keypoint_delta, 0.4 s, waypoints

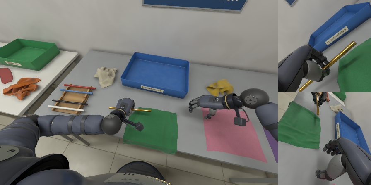R 306 520 269, 0 100 0, -84 0 54, 60, tips 15 9 124, 21 84 125, 4 84 125, -13 84 121, -28 87 109. L -45 553 312, 8 95 30, -25 31 -92, 7, tips 16 -36 124, 22 -60 125, 4 -57 126, -13 -55 122, -28 -55 109. Base. Head 10 52. Camera 642, 0 79 61, 100 0 0

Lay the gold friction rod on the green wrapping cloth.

R500500500504499497497499502t500500500i500500500m500500500r500500500l500500500 L596520466511491526508492511t500480492i499511496m500506497r501502499l500500500 B500500500 E500500
